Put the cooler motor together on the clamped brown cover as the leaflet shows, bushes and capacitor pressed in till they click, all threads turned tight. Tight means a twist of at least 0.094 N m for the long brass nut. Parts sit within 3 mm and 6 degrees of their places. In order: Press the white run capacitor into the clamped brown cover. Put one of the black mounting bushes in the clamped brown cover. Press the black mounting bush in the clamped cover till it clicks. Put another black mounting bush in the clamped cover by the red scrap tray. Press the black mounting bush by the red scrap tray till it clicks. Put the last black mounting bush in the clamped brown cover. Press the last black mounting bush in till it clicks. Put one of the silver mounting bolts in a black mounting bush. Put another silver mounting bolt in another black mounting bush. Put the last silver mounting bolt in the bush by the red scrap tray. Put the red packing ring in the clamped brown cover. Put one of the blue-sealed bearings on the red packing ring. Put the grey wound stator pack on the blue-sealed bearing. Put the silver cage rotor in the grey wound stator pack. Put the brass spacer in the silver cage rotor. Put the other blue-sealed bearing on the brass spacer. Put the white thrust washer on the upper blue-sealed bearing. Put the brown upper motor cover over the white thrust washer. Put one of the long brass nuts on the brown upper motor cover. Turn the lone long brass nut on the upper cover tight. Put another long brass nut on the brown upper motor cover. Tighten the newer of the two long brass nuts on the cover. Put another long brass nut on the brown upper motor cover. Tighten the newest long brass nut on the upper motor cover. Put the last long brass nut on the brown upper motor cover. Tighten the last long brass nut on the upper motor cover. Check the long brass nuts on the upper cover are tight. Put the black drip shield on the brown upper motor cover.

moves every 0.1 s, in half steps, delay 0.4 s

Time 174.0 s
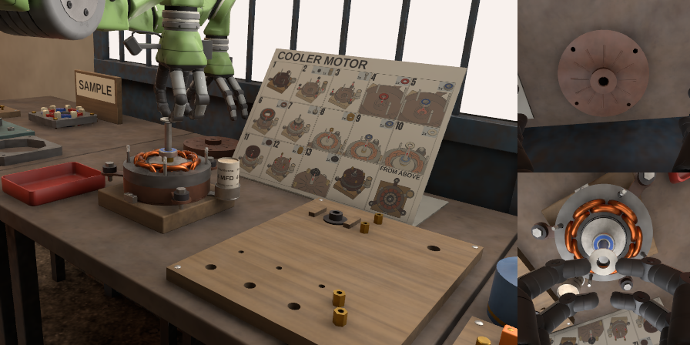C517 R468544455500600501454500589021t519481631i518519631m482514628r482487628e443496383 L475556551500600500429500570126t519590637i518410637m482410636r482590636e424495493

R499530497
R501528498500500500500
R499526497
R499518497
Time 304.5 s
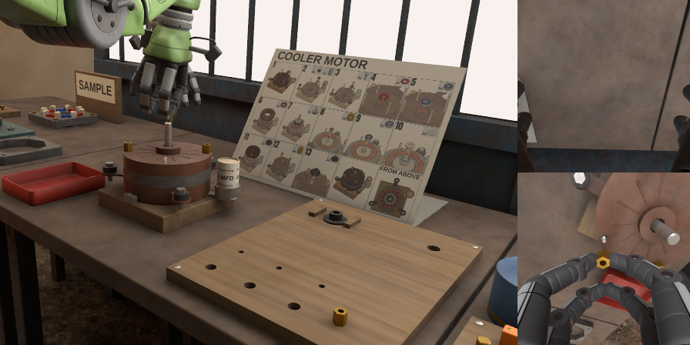C517 R457542470483598502487500401007t519488646i518511646m482506646r482496646e446499397 L448545529501600500422500562126t519586639i518414639m482414639r482586639e403498468

R503520492500466500500
R502512494500484500500
hold
hold
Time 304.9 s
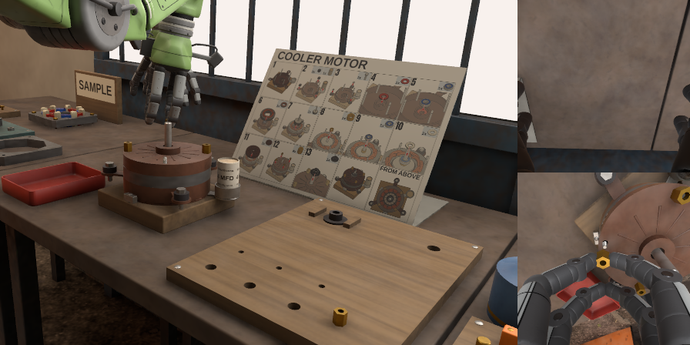C517 R457546468484599494539500408007t519488646i518511646m482506646r482496646e446500399 L448545529501600500422500562126t519586639i518414639m482414639r482586639e403498468

hold
R499500497
R499504496
R499506496
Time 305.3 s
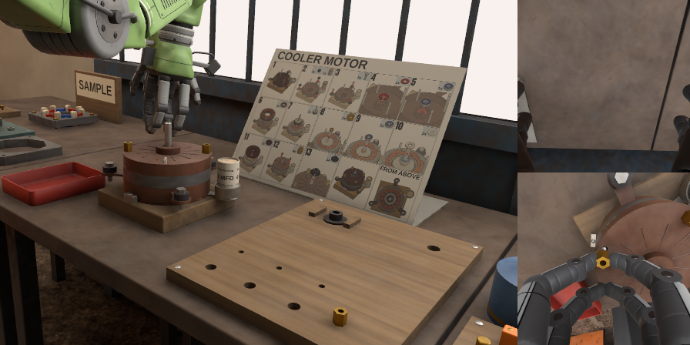C517 R458548467485599492548500412007t519488646i518511646m482506646r482496646e446501399 L448545529501600500422500562126t519586639i518414639m482414639r482586639e403498468

R499506496
R499506496
R499508497
R499506497
hold
